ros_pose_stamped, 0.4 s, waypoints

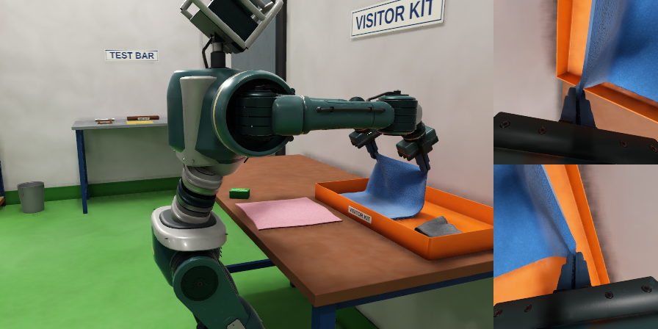R 676 -25 166, 52 15 -84, 85 -9 51, 2. L 681 235 162, 52 14 -84, -85 11 -51, 3. Base. Camera -249 -1028 434, 32 93 -20, 95 -32 -1
right_pose: {position: {x: 0.6760, y: -0.0255, z: 0.1661}, orientation: {x: 0.694, y: 0.662, z: 0.251, w: 0.130}}
right_gripper: {position: 0.0024}
left_pose: {position: {x: 0.6807, y: 0.2345, z: 0.1623}, orientation: {x: -0.655, y: 0.701, z: -0.130, w: 0.249}}
left_gripper: {position: 0.0029}
base: {forward: 0.0000, left: 0.0000, turn_left: 0.000}

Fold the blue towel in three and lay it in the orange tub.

right_pose: {position: {x: 0.6102, y: -0.0274, z: 0.1152}, orientation: {x: 0.704, y: 0.681, z: 0.188, w: 0.062}}
right_gripper: {position: 0.0000}
left_pose: {position: {x: 0.6143, y: 0.2367, z: 0.1118}, orientation: {x: -0.676, y: 0.711, z: -0.065, w: 0.183}}
left_gripper: {position: 0.0000}
base: {forward: -0.0001, left: -0.0004, turn_left: 0.000}
